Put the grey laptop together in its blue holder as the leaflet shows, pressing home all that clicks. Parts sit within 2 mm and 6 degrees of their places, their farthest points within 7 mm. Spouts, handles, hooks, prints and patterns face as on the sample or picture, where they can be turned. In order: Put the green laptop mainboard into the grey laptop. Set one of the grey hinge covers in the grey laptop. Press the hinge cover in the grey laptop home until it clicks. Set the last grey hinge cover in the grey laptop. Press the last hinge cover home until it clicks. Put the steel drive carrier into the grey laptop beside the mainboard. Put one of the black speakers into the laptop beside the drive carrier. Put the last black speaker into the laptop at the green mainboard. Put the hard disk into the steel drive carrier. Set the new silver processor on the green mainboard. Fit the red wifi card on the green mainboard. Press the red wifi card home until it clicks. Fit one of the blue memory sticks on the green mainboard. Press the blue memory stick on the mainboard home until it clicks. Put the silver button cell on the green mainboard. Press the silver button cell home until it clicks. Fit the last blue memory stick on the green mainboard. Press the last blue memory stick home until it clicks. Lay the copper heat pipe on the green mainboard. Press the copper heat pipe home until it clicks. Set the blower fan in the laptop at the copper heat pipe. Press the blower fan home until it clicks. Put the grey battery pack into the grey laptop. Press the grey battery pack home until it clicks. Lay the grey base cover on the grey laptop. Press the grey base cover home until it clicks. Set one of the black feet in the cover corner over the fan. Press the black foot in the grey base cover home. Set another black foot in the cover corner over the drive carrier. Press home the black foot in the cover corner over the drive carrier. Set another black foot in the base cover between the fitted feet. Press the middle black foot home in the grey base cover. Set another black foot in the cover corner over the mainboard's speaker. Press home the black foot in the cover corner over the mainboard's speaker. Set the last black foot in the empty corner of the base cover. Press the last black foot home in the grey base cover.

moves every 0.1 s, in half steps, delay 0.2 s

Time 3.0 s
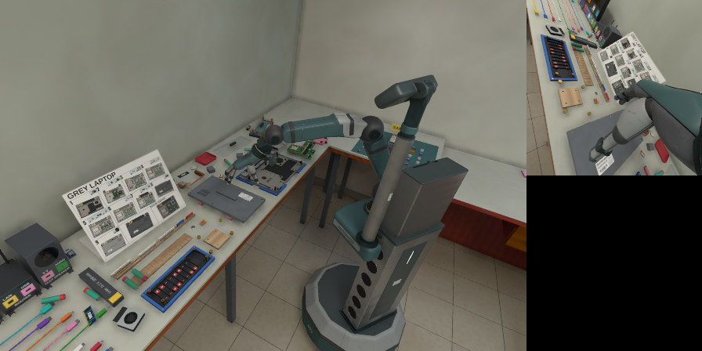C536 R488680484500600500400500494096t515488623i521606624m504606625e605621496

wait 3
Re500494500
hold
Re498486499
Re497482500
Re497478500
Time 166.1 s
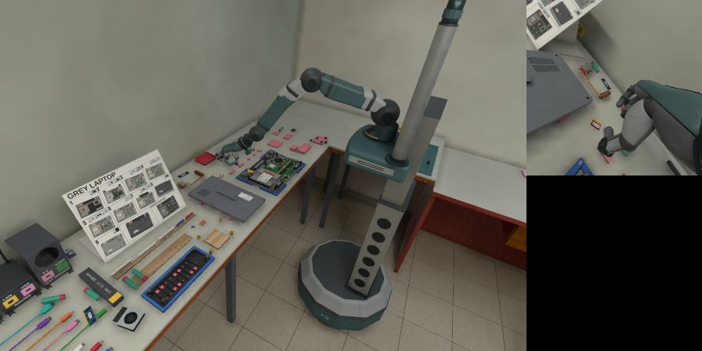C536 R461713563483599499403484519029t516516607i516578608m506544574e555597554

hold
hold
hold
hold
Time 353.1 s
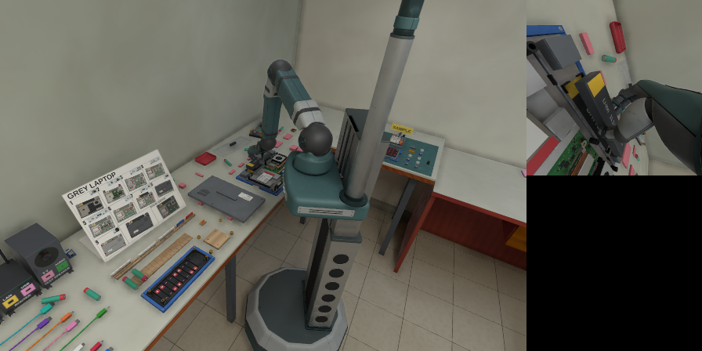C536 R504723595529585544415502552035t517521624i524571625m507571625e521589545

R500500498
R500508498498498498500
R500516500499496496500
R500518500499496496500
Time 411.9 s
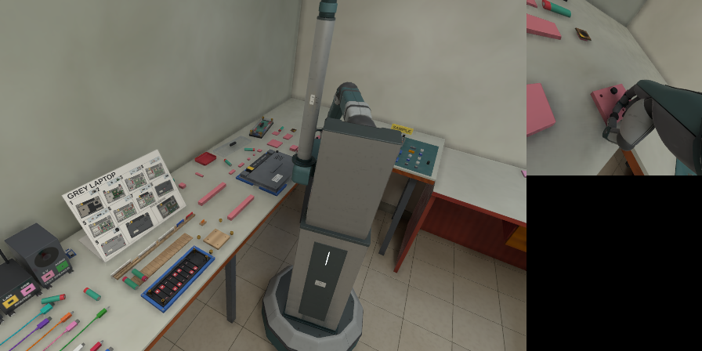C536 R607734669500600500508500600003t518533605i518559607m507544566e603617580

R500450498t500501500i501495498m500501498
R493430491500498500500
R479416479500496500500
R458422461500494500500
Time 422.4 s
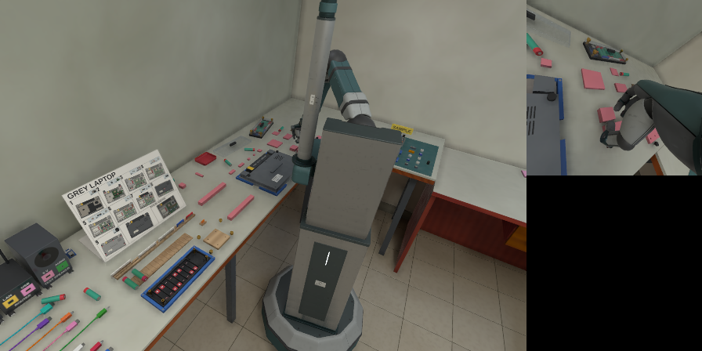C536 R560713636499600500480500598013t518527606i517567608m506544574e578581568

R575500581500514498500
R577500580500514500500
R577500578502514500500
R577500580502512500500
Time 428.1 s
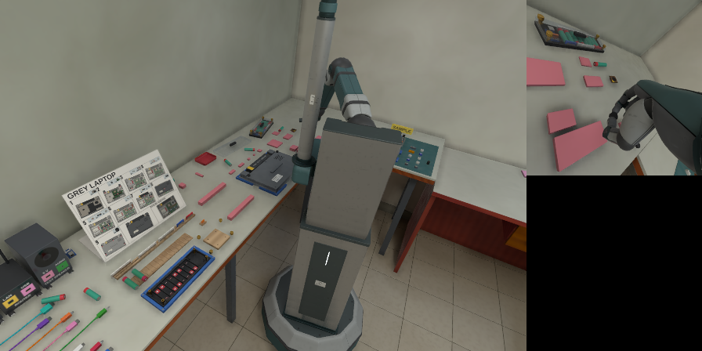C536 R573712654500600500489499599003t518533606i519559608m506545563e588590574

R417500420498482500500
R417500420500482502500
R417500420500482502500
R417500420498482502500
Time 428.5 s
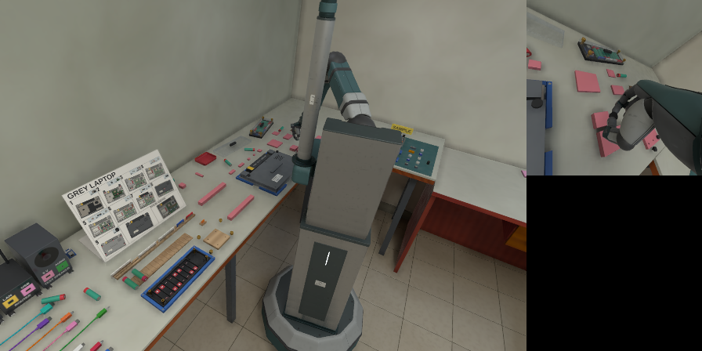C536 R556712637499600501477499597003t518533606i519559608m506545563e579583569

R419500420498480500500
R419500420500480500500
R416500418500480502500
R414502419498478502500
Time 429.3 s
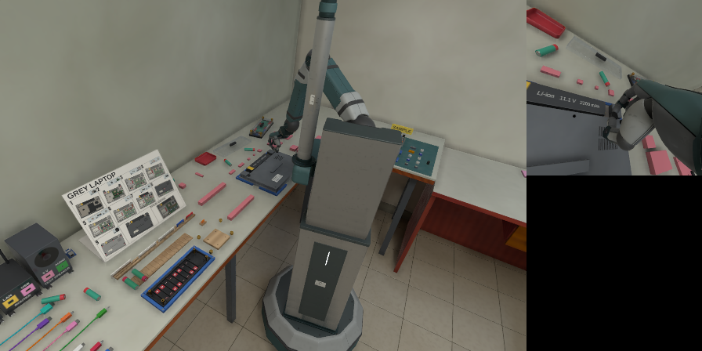C536 R523714604498600500449499586003t518533606i519559608m506545563e558578557

R477544479
R491526493
hold
hold
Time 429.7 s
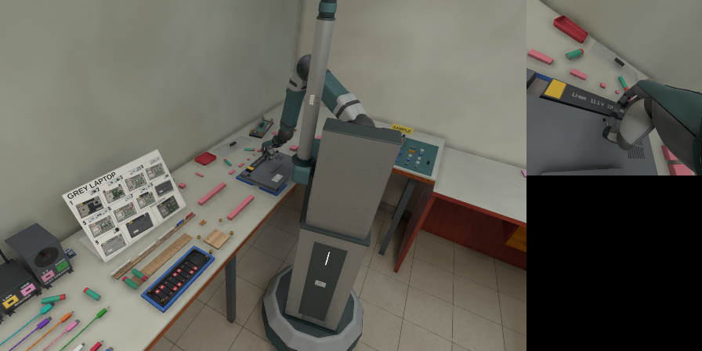C536 R515723596497600500443499582003t518533606i519559608m506545563e550585557

hold
R498510502
R499520504
R498520502
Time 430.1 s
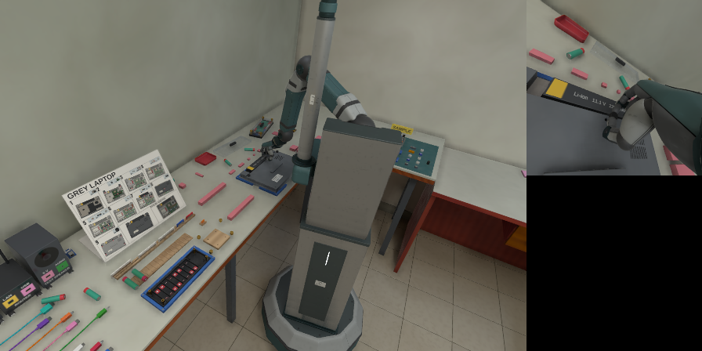C536 R515723596497600500443499582003t518533606i519559608m506545563e550586557

R500516502
R500514500
R500512500
hold
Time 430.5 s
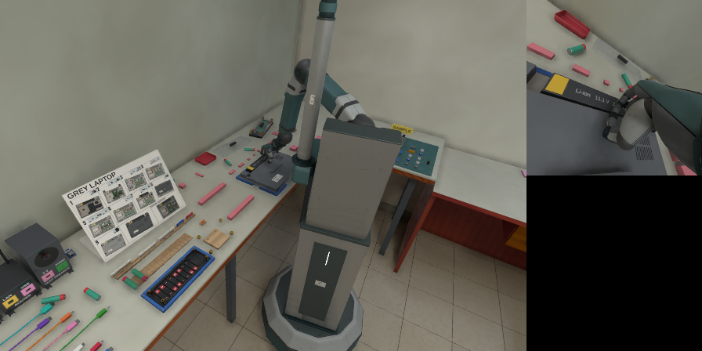C536 R515728597497600499443499582003t518533606i519559608m506545563e549589558

hold
hold
Rt500501500i500497499
Rt500499500i500499500
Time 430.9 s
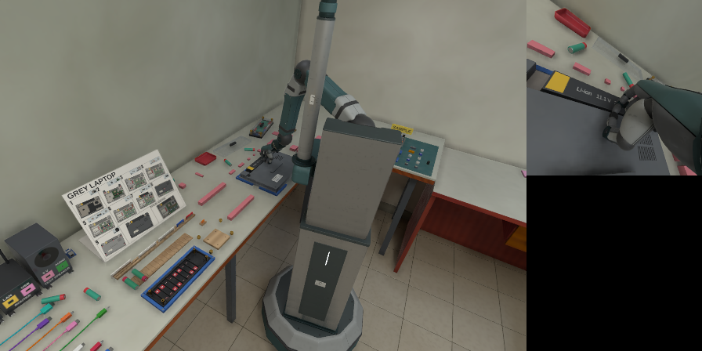C536 R515729597497600500443499582003t518533606i519559608m506545563e548591559

Rt500498500i500502500
Rt500496500i500504500
Rt500495501i500505500
Rt500497500i500505500m500500501
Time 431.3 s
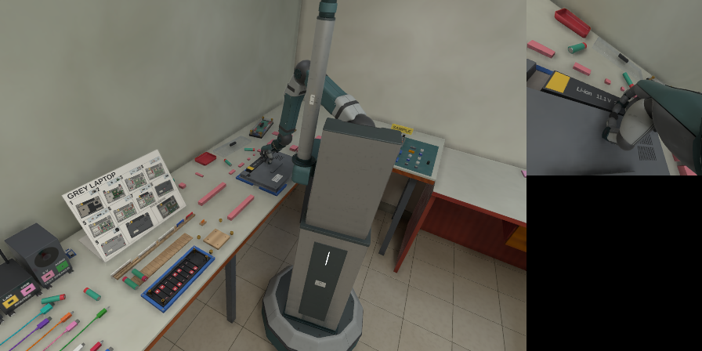C536 R515729597497600499443499582006t518532606i518560608m506545563e548591559

Rm500499505
Ri499501500m500500506
Rm500500506
Rm500500506
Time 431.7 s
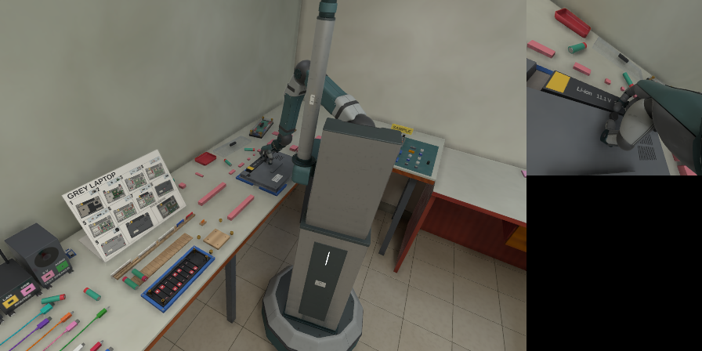C536 R515729597497600499443499582012t518528606i518566608m506544566e548591559

Rm500499505
Rm500499504
Rm500500502
R500496500
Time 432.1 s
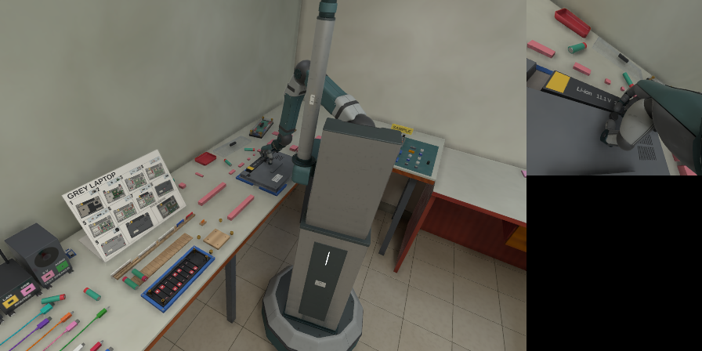C536 R515729597497600500443499582011t518528606i517565608m506543573e548591559

R500486500
R502478500t500505500i501494500
R502480500
R502484500i501494499
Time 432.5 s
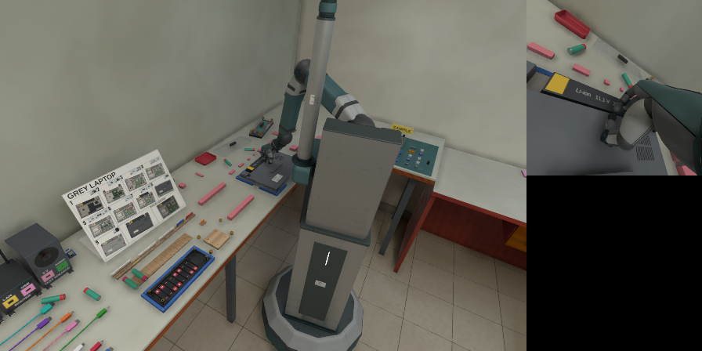C536 R515727597497600500443499582011t518528606i517565608m506544574e549590558

R500488500i501494499
R500492500i500495500
R502500500t500502500i500495500
R502508502t499503500i500495500
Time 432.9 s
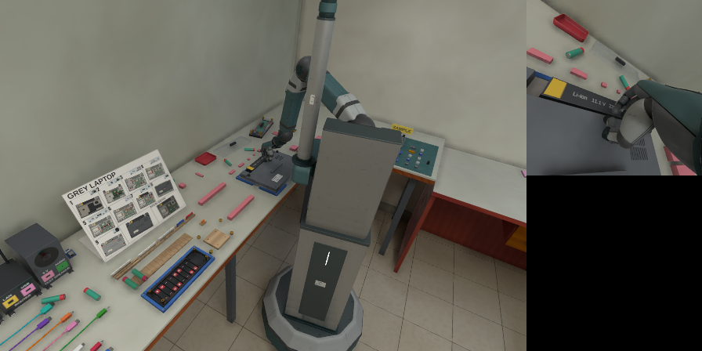C536 R515724597497600500443499582002t518533606i519557608m506544574e550586557

R502512502t500504500i501495500
R502514500t500504500
R502516500t500504500
R500520500t500503500
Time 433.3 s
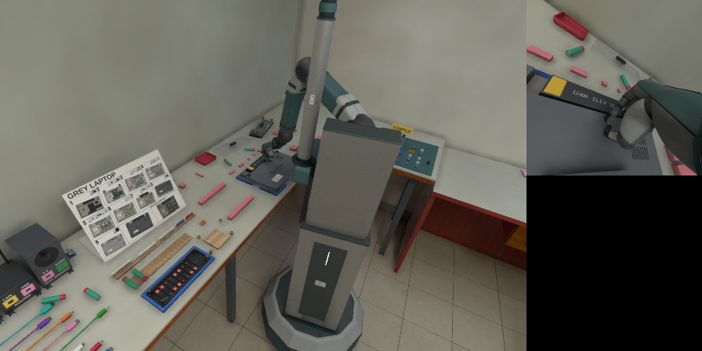C536 R515725597497600500444499583000t518536606i519552608m506544574e549587558

R500524500t500504500
R500530498t500504500
R500538498t500503501
R502542500
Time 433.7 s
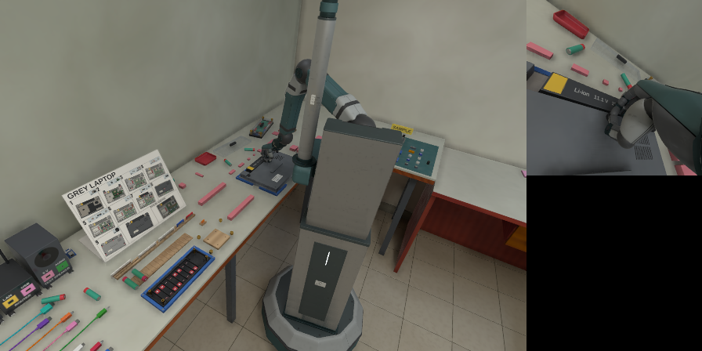C536 R515727597496600500444498583000t517539605i520551607m506544574e549590559

hold
R497504505500500500500t500501502
hold
Rt501503501
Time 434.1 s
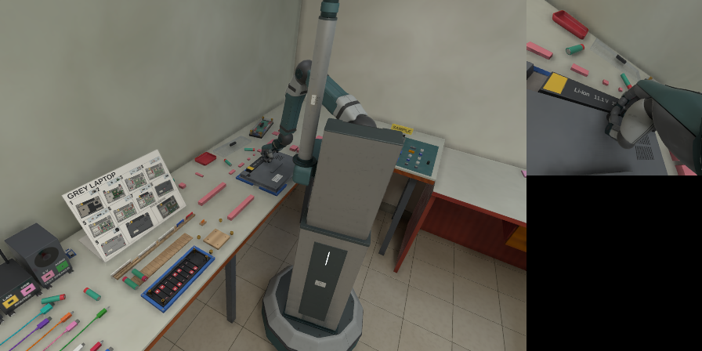C536 R515728597496600501444497583000t517540604i520551605m506544574e549591559

Rt501500500i499500500
Rt501501500i500499500m500500498
R500506500m500500497
R502502500m500500497
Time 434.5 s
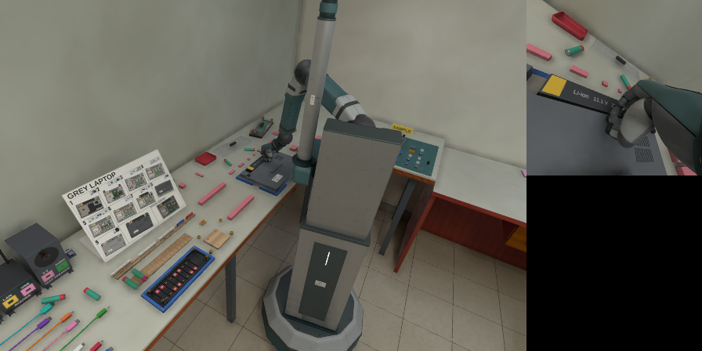C536 R514727598495600501444496583000t517540605i519551607m506544574e549590559

Rm500500497
R502498500
R502482500t500498500i499503500m500500499
R500464500t500493501i498510500m500500502
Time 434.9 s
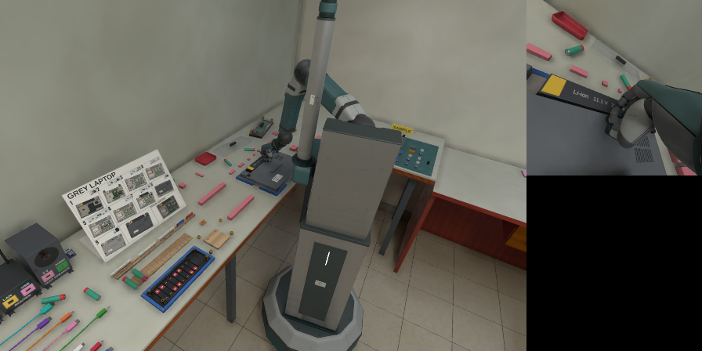C536 R515727598496600501444497583000t517539606i520551607m506544570e549590559

R500448498t500490501i498513500
R500442500t500491502m500500502
R500450500t500495500i499506500m500500502
R500466500m500500502
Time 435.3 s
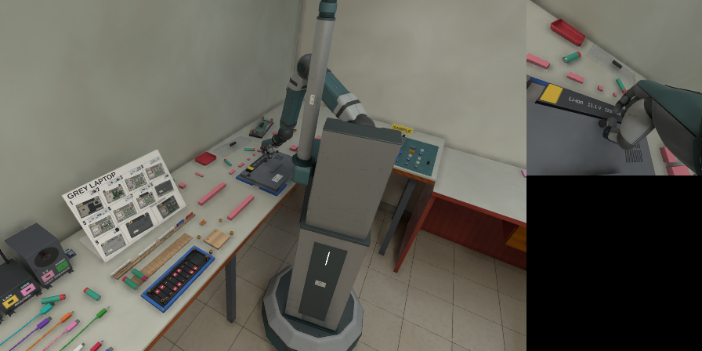C536 R515719598495600501444497583006t517532607i518561608m506544572e550584556

R500484500m500500502
R500494500
hold
hold
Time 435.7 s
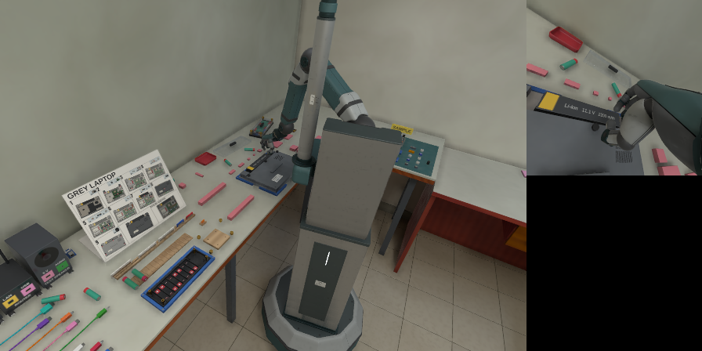C536 R515713598496600501444497583010t517529607i517565608m506544574e553577553

B500500498
B500500490
B500500476
R502500502 B500500460
B500500446
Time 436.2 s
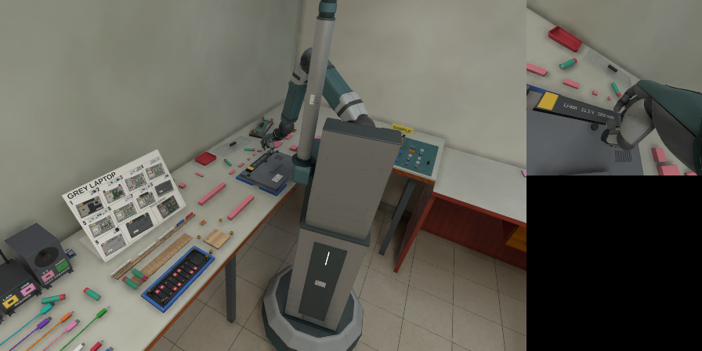C536 R516713598496600501445497583010t517529607i517565608m506544574e553577554

R502500502 B500500436
B500500430
R502500499 B500500427
B500500429
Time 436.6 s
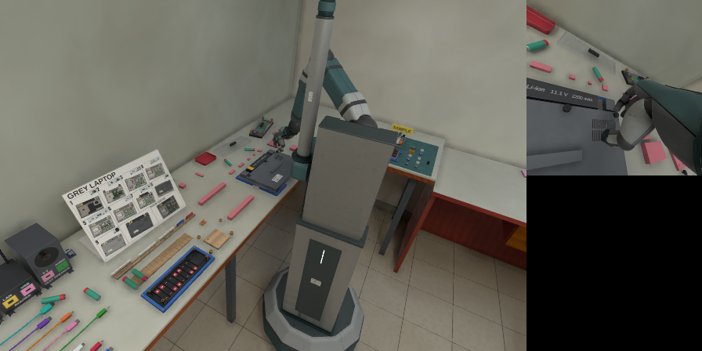C536 R534713608496600502457497590010t517529607i517565608m506544574e565577558

B500500434
B500500443
B500500455
R500500500 B500500470
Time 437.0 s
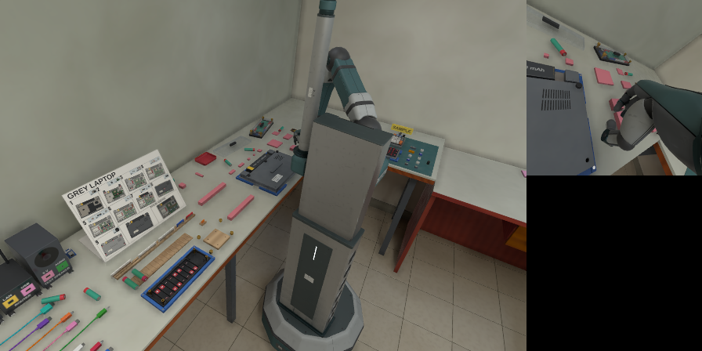C536 R562713617496600502477497597010t517529607i517565608m506544574e581577562

B500500486
R497500499 B506500491
B518500483
B532499468
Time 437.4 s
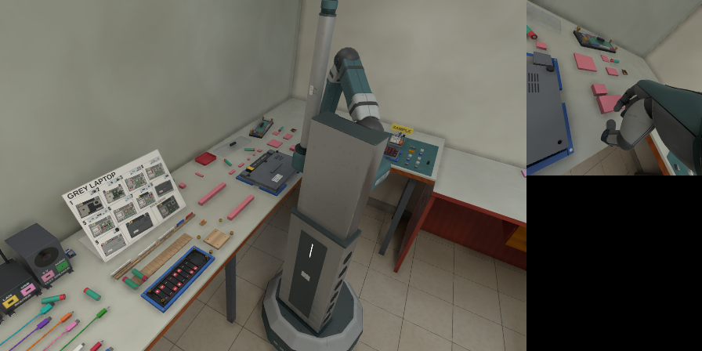C536 R575713620497600503487497599010t517529607i517565608m506544574e589577563

R508502504498500501500 B545498454
B554497445
R503500500 B560497440
B562497439
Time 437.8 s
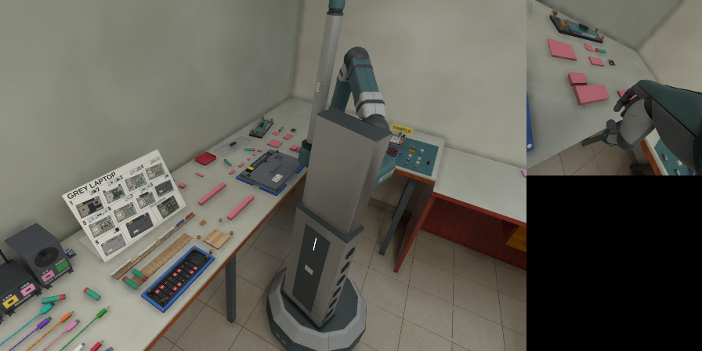C536 R596713628497600503495497600010t517529607i517565608m506544574e605577571

B559497441
B553497446
R497498497500500500500 B543498456
B531499470
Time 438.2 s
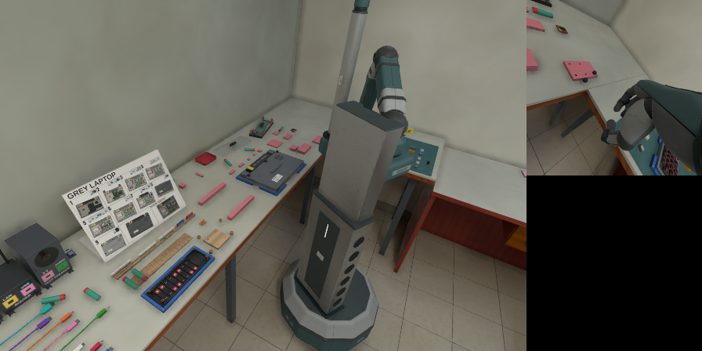C536 R642713642497600503513497599010t517529607i517565608m506544574e640577583

B516499485
R496498499
hold
hold
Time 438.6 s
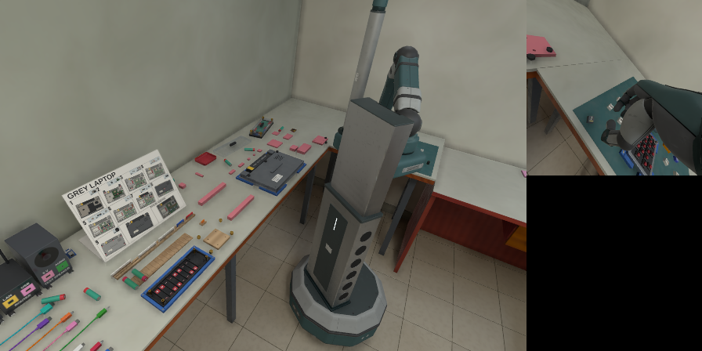C536 R668713646497600503523498597010t517529607i517565608m506544574e660577587

hold
hold
hold
R497500500t500499500i500501500
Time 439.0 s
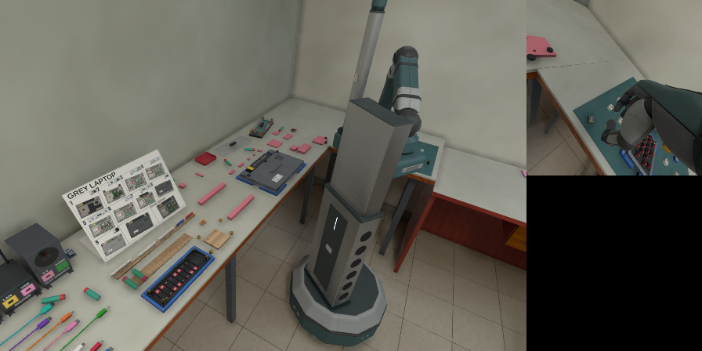C536 R667713646498600503523497597010t517529607i517565608m506544574e660577587

R485500507504506505500t500498500i500502500
R469500513508510513500
R453500518512516518500
R441500522514518525500
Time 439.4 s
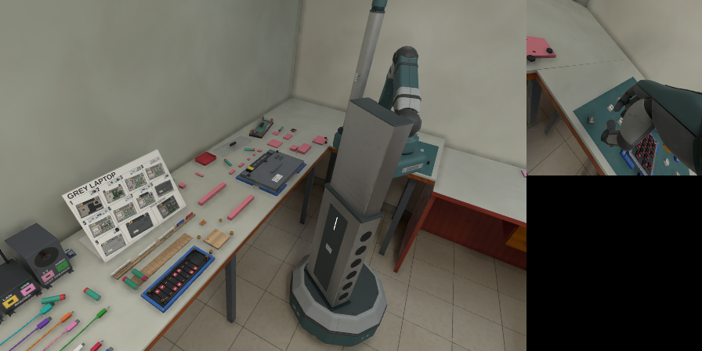C536 R666713646496600504524497597012t517528606i517566608m506544574e660578588

R436500526515520528500
R436500526514518529500
R436500526514518529500
R436502526514518529500
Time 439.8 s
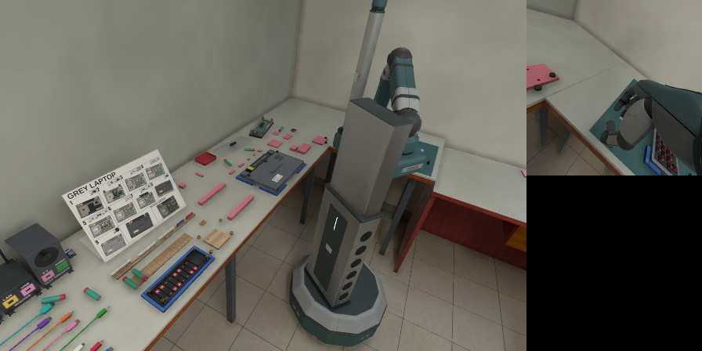C536 R654713651481597515537493593013t517527607i517567608m506544574e654580590

R437504524513516531500
R438504525513516531500
R440512523511516532500
R445522523509514529500
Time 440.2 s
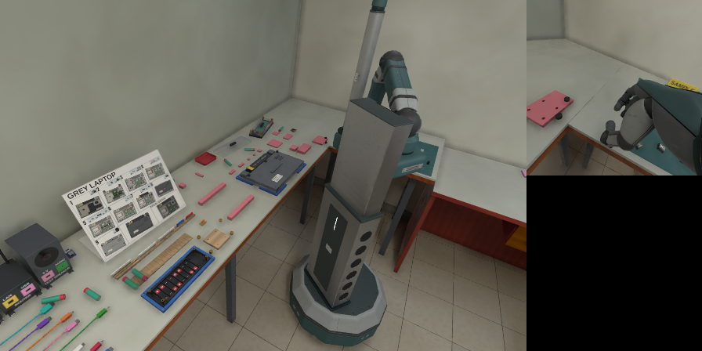C536 R640713657463589528550494586013t517527607i517567608m506544574e647584593

R461532514506508519500
R478534507505504511500
R492524501
hold
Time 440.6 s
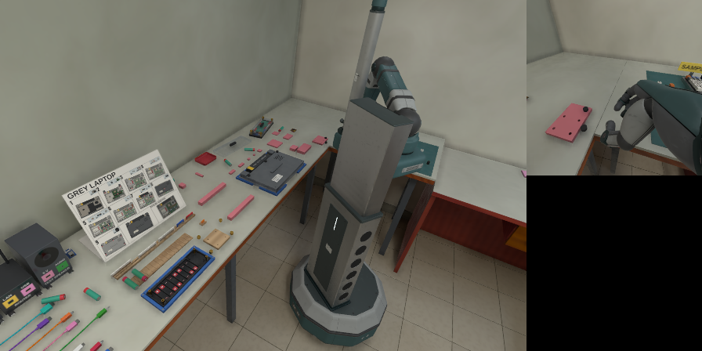C536 R628717662450578537559499581013t517527607i517567608m506544574e642592596

R500500500500500500500
hold
R498500503
R482510512500496500500
R464524524500494500500
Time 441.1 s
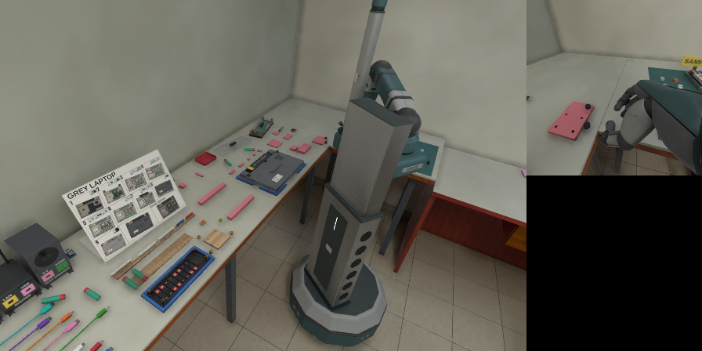C536 R627720662448577538559500580013t517527607i517567608m506544574e641596597

R449534530500492500500
R447536534500490500500
R456530528500492500500
R470524518
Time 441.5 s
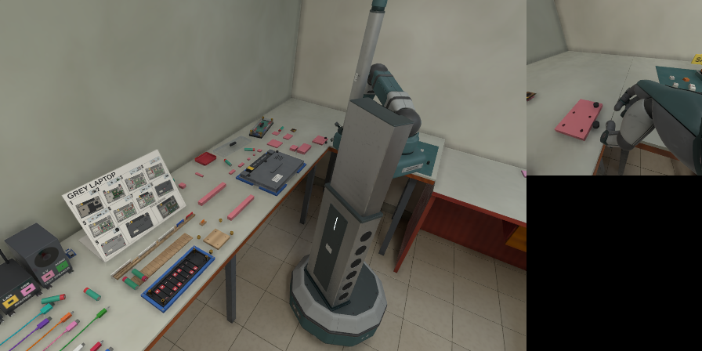C536 R621724667447577536556500583013t517527607i517567608m506544574e637601598

R483522510500498500500
R492524504
R499524502
R500522500
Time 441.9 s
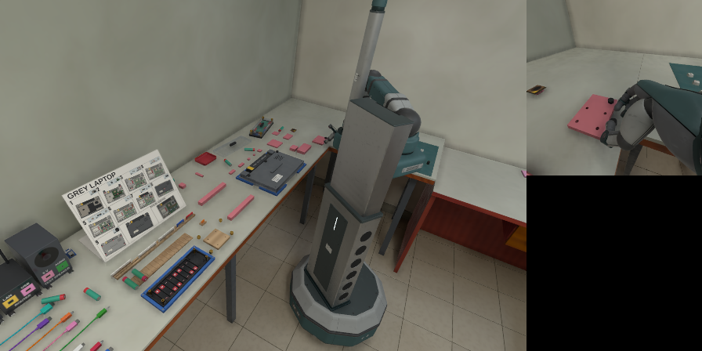C536 R613730671445577533553500585013t517527607i517567608m506544574e634608600

R500514500
hold
hold
hold
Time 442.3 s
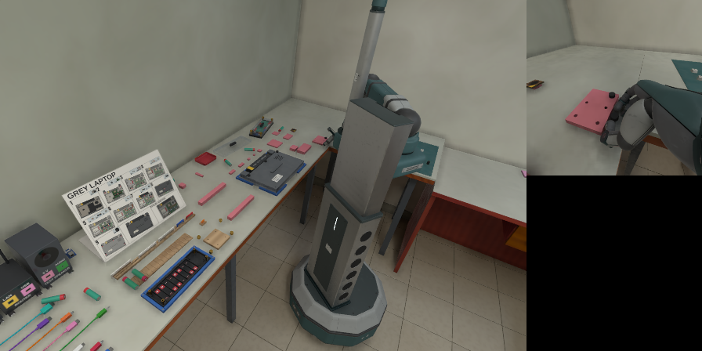C536 R613735671445577533552500585013t517527607i517567608m506544574e633613600

Rt500505500i500495500
R501500498500500500500
Ri500495500
Ri500495500
R500498500t500501500i500495500
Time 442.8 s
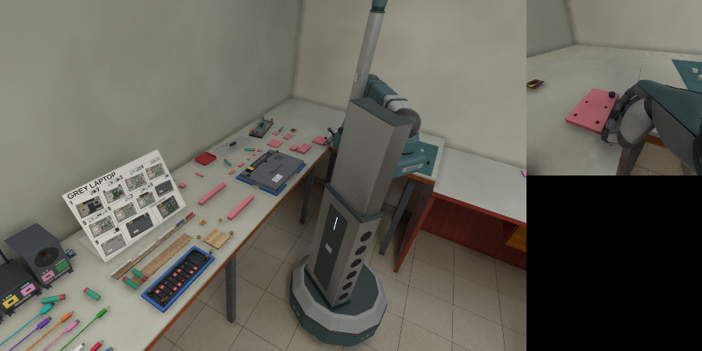C536 R613735671445577533552500585007t517531607i518563608m506544574e633613600

Rt500497500i501495500
Rt500499499i500499499
Rt500502498i500498498m500500498
Rt501504498m500500497
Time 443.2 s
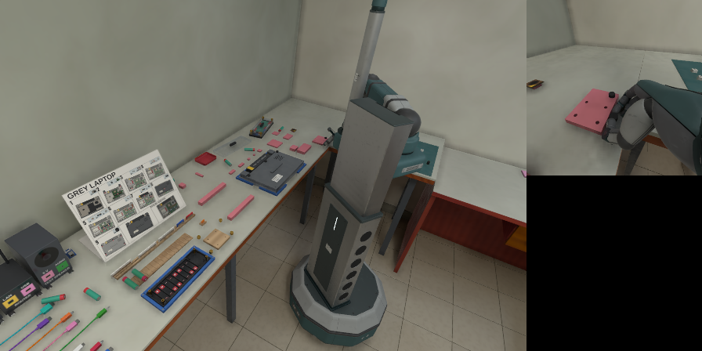C536 R613735671445577533552500585006t517530607i518559608m506544574e633613600

Rt501504499i501497499m500500497
Rm500500497
Rm500500497
Ri500496498m500500497
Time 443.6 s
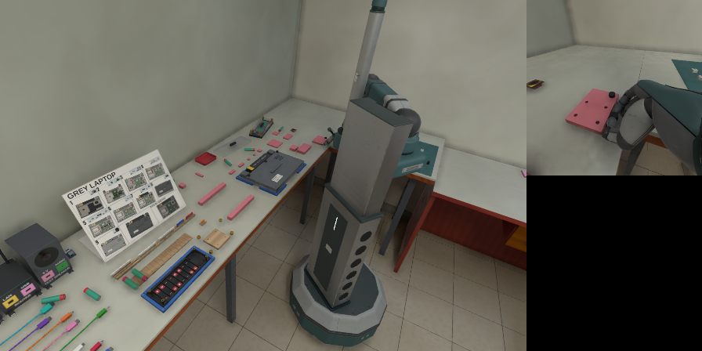C536 R613735671445577533552500585004t518533605i518559608m506544571e633613600

R500496500t500502499m500500497
R500486500
R500470500m500500497
R500452500
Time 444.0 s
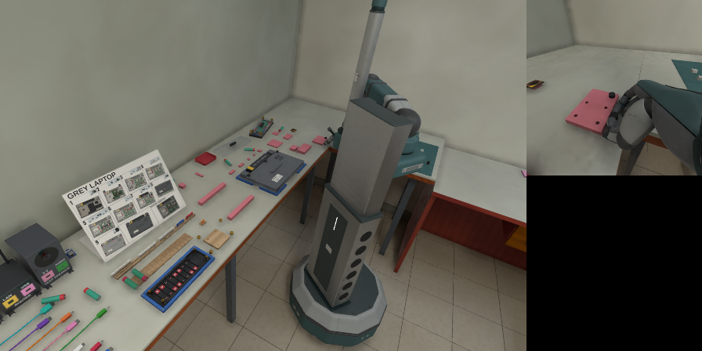C536 R613734671445577533552500585003t518533606i518559608m506544567e633612600

R494434491500498500500
R483418476500496500500
R466422454500492500500
R449444433500488500500
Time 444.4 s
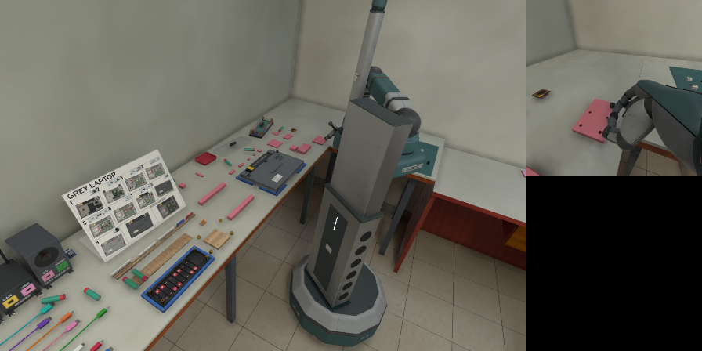C536 R612723670445577533552500586003t518533606i518559608m507544565e633603598

R439470420500486500500
R435490415500484500500
R434498412500482500500
R433500411500482500500
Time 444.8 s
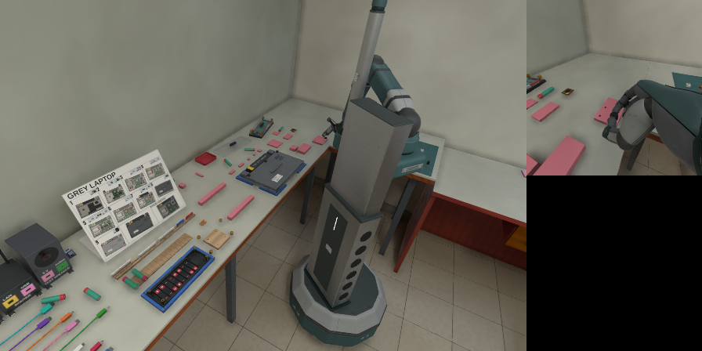C536 R602712656442577528544500590003t518533606i518559608m507544565e628589593

R432500413500482500500
R432500413499480502500
R433500411499480502500
R433500411500478500500
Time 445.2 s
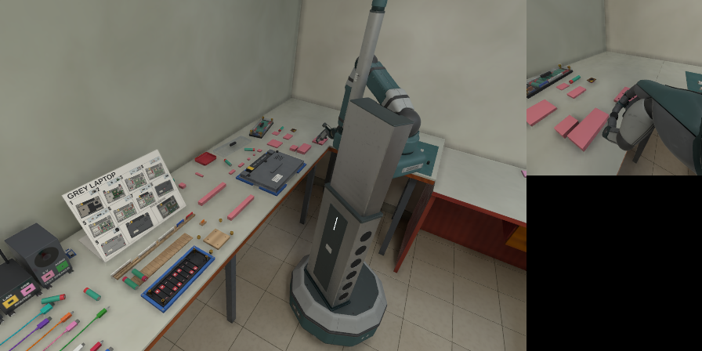C536 R589712637439577520532500595003t518533606i518559608m507544565e619587589

R433502411500476500500
R433504411500476500500
R435516415499478502500
R442534425499480502500
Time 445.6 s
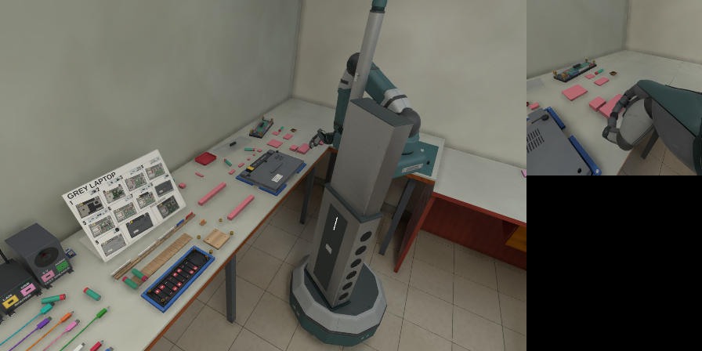C536 R575713618437577511516500599003t518533606i518559608m507544565e609586583

R457546443499484502500
R474546467500490500500
R489534488
hold
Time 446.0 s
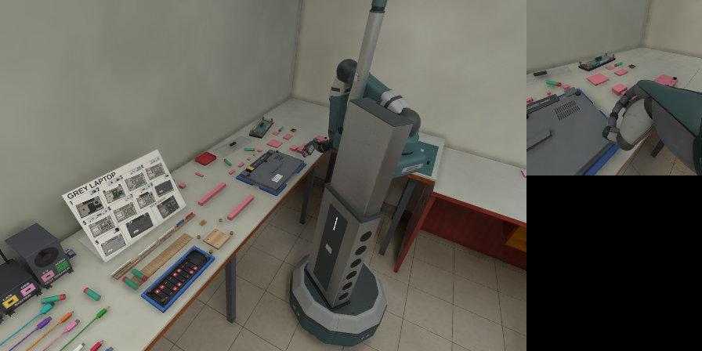C536 R565720604436577502504500600003t518533606i518559608m507544565e598592579

R500502497
hold
R500500500
R500506503
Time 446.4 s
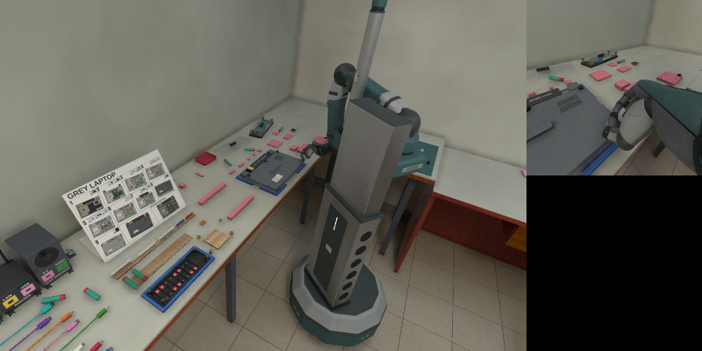C536 R564723603436577501502500600003t518533606i518559608m507544565e595597580

R503516502t499501500i501495498m500501499
R503520502500502500500
R502516504
R502514501
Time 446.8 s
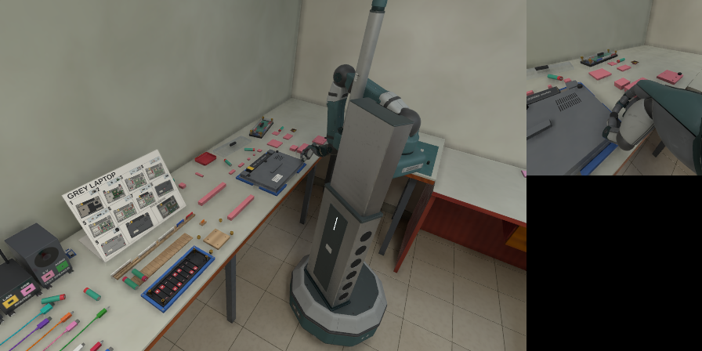C536 R565725604436577502503500600003t518533606i518559608m507544564e595598580

R500514500
R500510500
R500504500
hold
